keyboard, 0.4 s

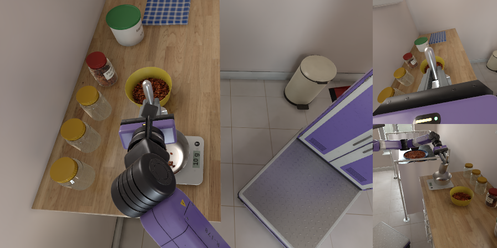R -113 456 276, -12 51 85, 99 3 12, 17. Camera 710, -5 90 43, 100 5 0

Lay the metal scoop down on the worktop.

> d2 f18 w33 k16 e1 x16
